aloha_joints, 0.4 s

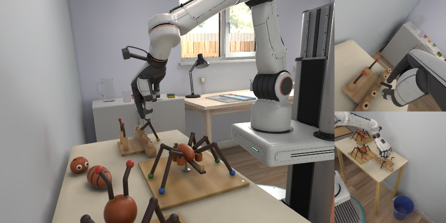R joints -20 9 109 -63 79 83, 578 46 831, 0 0 -100, 39 -92 0, 7, tips 22 46 177, 22 87 178, 9 62 106, -14 57 94, -30 55 85. Torso joints 315. Base. Camera 582 763 992, -12 -97 -21, -99 13 -5
[-0.343, 0.153, 1.900, -1.101, 1.372, 1.448, 0.05, 0.022, 0.046, 0.177, 0.022, 0.087, 0.178, 0.009, 0.062, 0.106, -0.014, 0.057, 0.094, -0.030, 0.055, 0.085, 0.315, 0.000, 0.000, 0.000]

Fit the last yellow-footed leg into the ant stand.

[-0.307, 0.253, 1.828, -1.102, 1.479, 1.555, 0.05, 0.021, 0.046, 0.177, 0.022, 0.087, 0.178, 0.009, 0.062, 0.106, -0.014, 0.057, 0.093, -0.030, 0.055, 0.085, 0.315, 0.000, 0.000, 0.000]
